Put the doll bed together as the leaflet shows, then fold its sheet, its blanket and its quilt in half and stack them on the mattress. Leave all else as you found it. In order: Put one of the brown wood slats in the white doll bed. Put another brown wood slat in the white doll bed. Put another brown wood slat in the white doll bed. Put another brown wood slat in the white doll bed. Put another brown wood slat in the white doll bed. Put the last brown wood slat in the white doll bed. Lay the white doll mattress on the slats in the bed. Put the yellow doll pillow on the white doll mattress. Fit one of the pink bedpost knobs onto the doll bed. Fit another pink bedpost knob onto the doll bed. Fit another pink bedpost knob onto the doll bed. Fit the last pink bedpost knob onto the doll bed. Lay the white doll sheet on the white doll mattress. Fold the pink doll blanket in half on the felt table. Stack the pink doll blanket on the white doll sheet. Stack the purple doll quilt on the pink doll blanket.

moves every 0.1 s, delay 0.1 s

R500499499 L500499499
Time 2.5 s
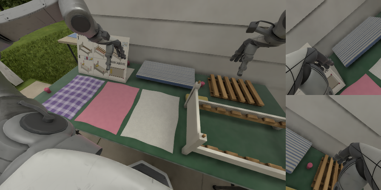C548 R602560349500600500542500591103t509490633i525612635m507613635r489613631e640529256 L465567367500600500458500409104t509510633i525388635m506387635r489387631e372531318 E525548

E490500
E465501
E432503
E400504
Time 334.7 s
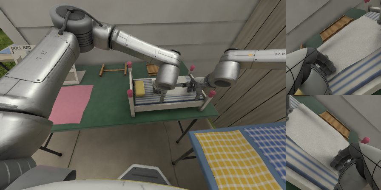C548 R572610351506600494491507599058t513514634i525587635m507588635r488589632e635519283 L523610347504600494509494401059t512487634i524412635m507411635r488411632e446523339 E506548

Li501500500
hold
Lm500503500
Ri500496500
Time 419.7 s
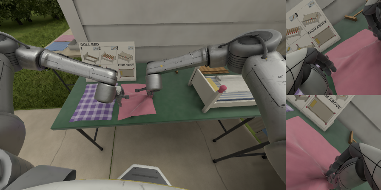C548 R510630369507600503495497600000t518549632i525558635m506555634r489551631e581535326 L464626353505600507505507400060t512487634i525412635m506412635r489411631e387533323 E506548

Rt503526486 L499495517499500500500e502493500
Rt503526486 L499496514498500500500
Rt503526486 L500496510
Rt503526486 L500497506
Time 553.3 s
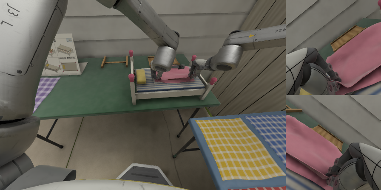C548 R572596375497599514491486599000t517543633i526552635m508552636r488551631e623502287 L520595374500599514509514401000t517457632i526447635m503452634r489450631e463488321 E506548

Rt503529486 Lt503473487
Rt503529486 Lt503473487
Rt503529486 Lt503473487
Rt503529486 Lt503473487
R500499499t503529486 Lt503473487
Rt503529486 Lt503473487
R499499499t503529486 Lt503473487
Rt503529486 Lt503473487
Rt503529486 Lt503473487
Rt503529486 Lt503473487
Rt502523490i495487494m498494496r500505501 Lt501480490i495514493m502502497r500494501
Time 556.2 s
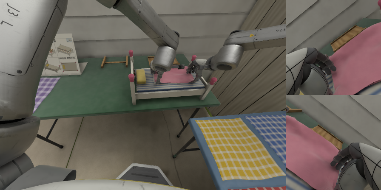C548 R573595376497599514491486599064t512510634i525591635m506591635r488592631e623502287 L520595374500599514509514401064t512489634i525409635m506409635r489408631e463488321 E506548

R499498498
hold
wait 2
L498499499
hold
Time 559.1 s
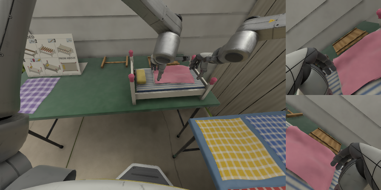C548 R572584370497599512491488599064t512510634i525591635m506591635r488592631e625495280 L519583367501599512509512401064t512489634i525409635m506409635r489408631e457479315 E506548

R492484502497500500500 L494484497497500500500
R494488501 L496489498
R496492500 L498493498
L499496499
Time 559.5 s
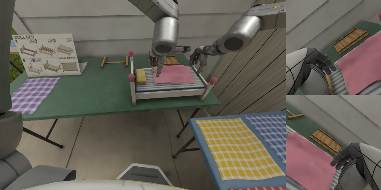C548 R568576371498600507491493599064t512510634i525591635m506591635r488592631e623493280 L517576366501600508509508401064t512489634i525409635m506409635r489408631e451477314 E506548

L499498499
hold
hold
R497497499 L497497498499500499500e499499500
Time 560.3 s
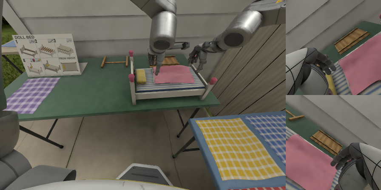C548 R567574370498600506491493599064t512510634i525591635m506591635r488592631e622492280 L515574365502600507509507401064t512489634i525409635m506409635r489408631e449475312 E506548

R487486495 L488487495
R486485495499500500500e491492502 L487486495498500500500
R485486494 L487486496
R484487494499501500500 L486487497499502500500
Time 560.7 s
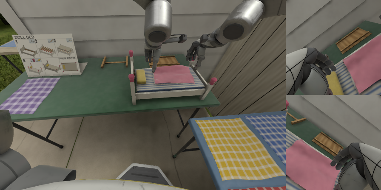C548 R561567368497600505491495599064t512510634i525591635m506591635r488592631e620489280 L510567364502600505509505400064t512489634i525409635m506409635r489408631e443472310 E506548

R483489493498502500500 L484489496499503500500
R481491492498503500500 L482492497499503499500
R480493491499504500500 L482493498499503499500
R479494490499505501500 L481495498498504499500
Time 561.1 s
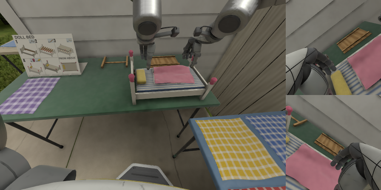C548 R554563365497600503495497600064t512510634i525591635m506591635r488592631e616485281 L504563363503600504505503400064t512489634i525409635m506409635r489408631e433471308 E506548

R479495490499505501500 L480495499499505499500
R480496490499505501500 L480496499499505499500e475503497
R479495490499504501500 L481496499499505499500
R481496491499504501500e483490505 L482496498499505499500
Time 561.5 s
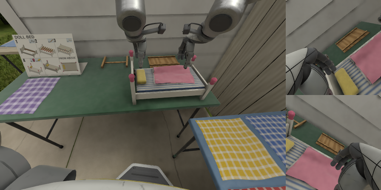C548 R545562361496600502503498600064t512510634i525591635m506591635r488592631e610480282 L496562362504600501497502400064t512489634i525409635m506409635r489408631e422472306 E506548

R482496491500504501500 L484496498499504499500
R485497492500504501500 L486496499499503499500
R489497494499503501500 L489497499499503499500
R493498496 L493498499
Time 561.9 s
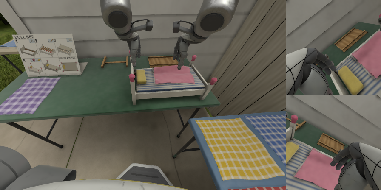C548 R538560358494600501509499600064t512510634i525591635m506591635r488592631e604476283 L489560362506600500491500400064t512489634i525409635m506409635r489408631e412474304 E506548

R496499497500501500500 L496499499500501500500
R498499498
hold
hold
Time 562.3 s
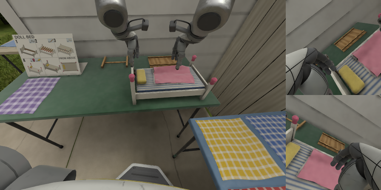C548 R536560357494600501510500599064t512510634i525591635m506591635r488592631e602475284 L488560362506600499490500401064t512489634i525409635m506409635r489408631e409475304 E506548

hold
hold
hold
R501499498 L501499499
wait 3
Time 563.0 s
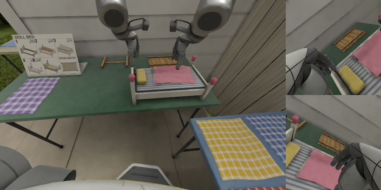C548 R537560357494600501510500599064t512510634i525591635m506591635r488592631e602475284 L488560362506600499490500401064t512489634i525409635m506409635r489408631e409475304 E506548

hold
B499503500
B498509501
B497515503
B496521504
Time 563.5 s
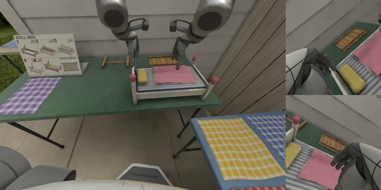C548 R536560357493600501510500599064t512510634i525591635m506591635r488592631e602475283 L488560362505600499490500401064t512489634i525409635m506409635r489408631e409475304 E506548

B495527505
B494533505
B492538506
B491543507
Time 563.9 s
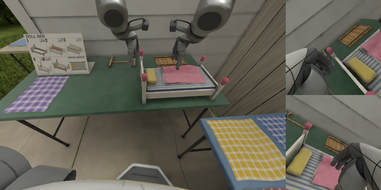C548 R536560357494600501510500599064t512510634i525591635m506591635r488592631e604475283 L488560362506600499490500401064t512489634i525409635m506409635r489408631e411475304 E506548

B490548509
R498499499 B489552509
B489556510
B488561511
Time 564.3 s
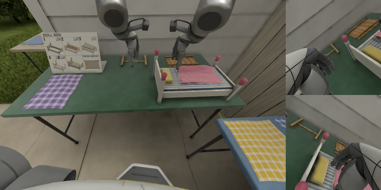C548 R536560357494600501510500599064t512510634i525591635m506591635r488592631e605475283 L488560362506600499490500401064t512489634i525409635m506409635r489408631e412475304 E506548

B487564511
B486566511
B486568512
B486569512
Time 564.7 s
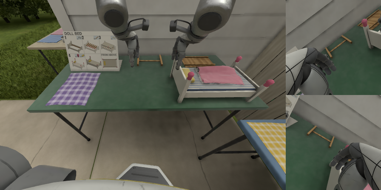C548 R536560357494600501510500599064t512510634i525591635m506591635r488592631e602475283 L488560362506600499490500401064t512489634i525409635m506409635r489408631e409475304 E506548

B485570512
B485571512
B485571512
B486570512
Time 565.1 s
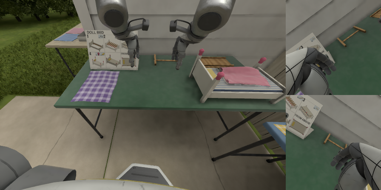C548 R536560357494600501510500599064t512510634i525591635m506591635r488592631e606475283 L488560362506600499490500401064t512489634i525409635m506409635r489408631e413475305 E506548

B486569512
B486568512
B486566512
B487563511
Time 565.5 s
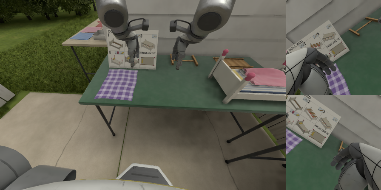C548 R537560357494600501510500599064t512510634i525591635m506591635r488592631e606475283 L488560362506600499490500401064t512489634i525409635m506409635r489408631e413475304 E506548

B488559510
B489555509
B490552509
B490547508
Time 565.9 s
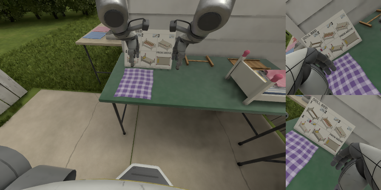C548 R537560357494600501510500599064t512510634i525591635m506591635r488592631e602475284 L488560362506600499490500401064t512489634i525409635m506409635r489408631e409475304 E506548

B491542507
B493537506
B494532506
B495526505
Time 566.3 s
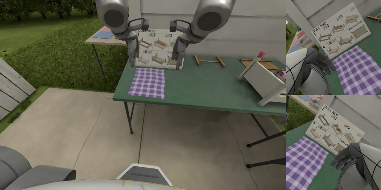C548 R537560357494600501510500599064t512510634i525591635m506591635r488592631e604475284 L488560362506600499490500401064t512489634i525409635m506409635r489408631e411475304 E506548

B496520503
B497513502
B498507501
hold
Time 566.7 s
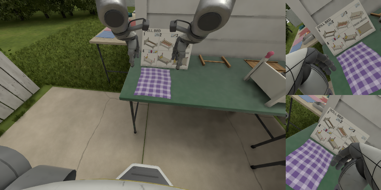C548 R537560357494600501510500599064t512510634i525591635m506591635r488592631e603475284 L488560362506600499490500401064t512489634i525409635m506409635r489408631e410475304 E506548

hold
hold
hold
hold
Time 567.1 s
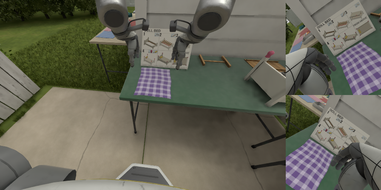C548 R536560357494600501510500599064t512510634i525591635m506591635r488592631e602475284 L488560362506600499490500401064t512489634i525409635m506409635r489408631e409475304 E506548

R500501499 L500501499
R500506499e499509502 L500506499e501509502
R500515499e499517502 L500515499e500517501
R500522499e500523503 L500521499e501523502
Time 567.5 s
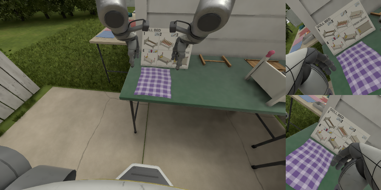C548 R537560357494600501510500599064t512510634i525591635m506591635r488592631e602475284 L488560362506600499490500401064t512489634i525409635m506409635r489408631e409475304 E506548

R500525499e499524504 L500525499e502524504
R500523499e499523503 L500524499e501523503
R500521499e499523503 L500522499e501523502
R500520498e500523502 L500520498e501522502
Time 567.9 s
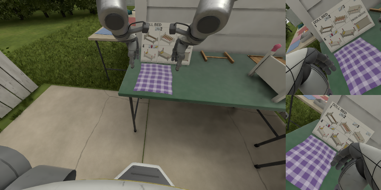C548 R537562357494600501510500599064t512510634i525591635m506591635r488592631e602475284 L488562362506600499490500401064t512489634i525409635m506409635r489408631e409475305 E506548

R500519498e500522502 L500519498e500522502
R500514499e500520500 L500514499e499520500
R500506499e500513500 Le499513499
hold
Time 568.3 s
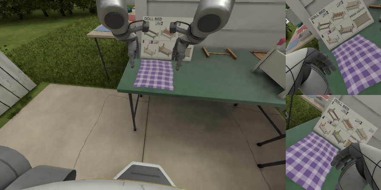C548 R537560357494600501510500599064t512510634i525591635m506591635r488592631e602474284 L488561362506600499490500401064t512489634i525409635m506409635r489408631e409474304 E506548

R499499499
hold
hold
R500504499 L500504500
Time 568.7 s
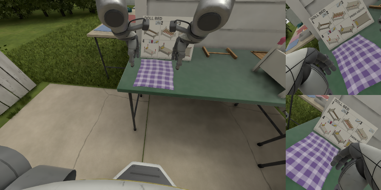C548 R536560357494600501510500599064t512510634i525591635m506591635r488592631e602475284 L488560362506600499490500401064t512489634i525409635m506409635r489408631e409475304 E506548

R500508499 L500509499
R501513499 L501514500
R501518500 L502518501
R500522500 L502522501
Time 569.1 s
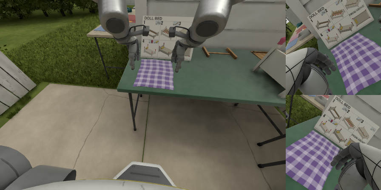C548 R537565358494600501510500599064t512510634i525591635m506591635r488592631e601476285 L489565363506600499490500401064t512489634i525409635m506409635r489408631e410476306 E506548

R500525499500501500500 L501525501500501500500
R501526499e492507513 L501526501e511508512
R501526500e491507514 L502527500
R500527499 L502527500
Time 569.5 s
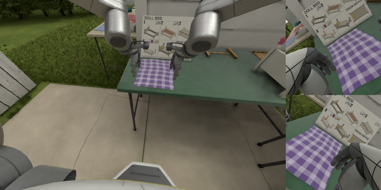C548 R537574358494600501511500599064t512510634i525591635m506591635r488592631e599479290 L489575363506600499489500401064t512489634i525409635m506409635r489408631e414479310 E506548

R501527499 L502527501
R500527500500501500500 L502527501500501500500
R500525500 L502526501
R500523499 L501524501
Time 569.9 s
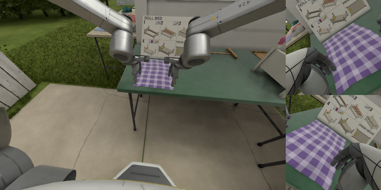C548 R537587358494600501512500599064t512510634i525591635m506591635r488592631e596483296 L490587364506600499488499401064t512489634i525409635m506409635r489408631e419484316 E506548

R501521499e493511513 L501521501
R500518499 L501518500
R500515499 L500514499e508507507
R500512499 L500512499
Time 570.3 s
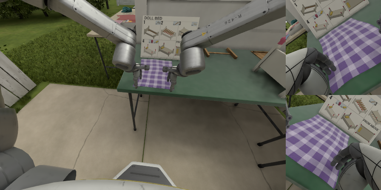C548 R537597358494600501512500599064t512510634i525591635m506591635r488592631e594488302 L491597365506600499488499401064t512489634i525409635m506409635r489408631e422489321 E506548

R500509499 L500510499
R500508499 L500508499
R500506499 L500506499
R499504499 L500504499
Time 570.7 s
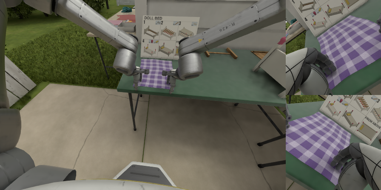C548 R537602358494600501512500599064t512510634i525591635m506591635r488592631e593491304 L491602365506600499488499401064t512489634i525409635m506409635r489408631e424491323 E506548

R500504499 L499503499
R500503499 L499503499
R500502499 L500503499
R500502499
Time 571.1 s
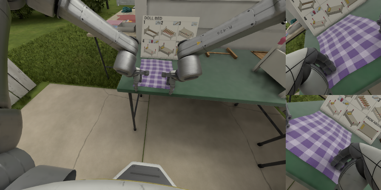C548 R537603358494600501512500599064t512510634i525591635m506591635r488592631e593492305 L491603365506600499488500401064t512489634i525409635m507409635r489408631e424492324 E506548

R500502499
R500502498499500500500 L500502498
R500502497 L499502497
R500502495m500500501 L499502495m500500501
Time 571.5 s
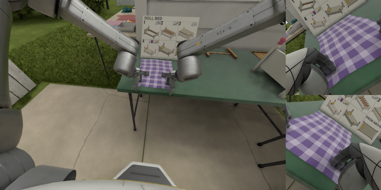C548 R537603358494600501512500599064t512510634i525591635m506592635r488592631e593492306 L491604365506600500488500401065t512489634i525409635m506409635r489408631e425493325 E506548

R499502492 L499502492
R499502490 L499502489
R499502489m500495500 L498502488m500505501
R499502487m500491500 L498502486m500509500
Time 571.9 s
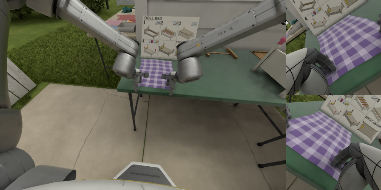C548 R537603356494600502512499599068t512510634i525591635m507599636r488592631e593492305 L490604362506600500488501401068t512489634i525409635m507401636r489408631e424492324 E506548

R499502486m500488500 L498503484m499512500
R498502485m500487500 L498503484m499513499
R498502484m499487500e496497500 L498502484m499515499
R498502484m499487499e496497500 L497502484m500514499
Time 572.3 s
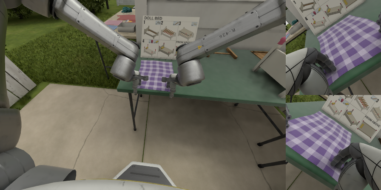C548 R536603351494600502512499599067t512510634i525591635m507596636r488592631e594491305 L490604357506600501488501401067t512489634i525409635m506404635r489408631e423492324 E506548

R498502485m499487499e499501501 L497502485m500512499
R499502487m499488499 L498502486
R499502488 L499502487
R499502489 L499502488
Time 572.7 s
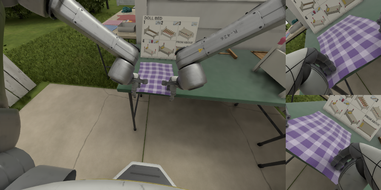C548 R536603346494600502512499599063t512510634i525591635m506589635r488592631e593490304 L489604352506600500488501401063t512489634i525409635m507411635r489408631e423491323 E506548

R499502490m500493499 L498502490m499506500
R500502492 L498502492m499505500
R500502495m500494499 L499502494
Rm499495500 Lm499505500
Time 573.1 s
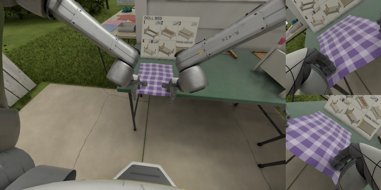C548 R536603343494600501512499599063t512510634i525591635m507588635r488592631e593490304 L489604349506600500488501401063t512489634i525409635m507411635r489408631e423491323 E506548

R500501497m499496500 Lm499505500
Lm499505500
Rm499496500 Lm500504500
Rm499497500
R500501498 L499501497
R500498498 L499498497e502496498
R500495499 L500496498m499504500e501497498
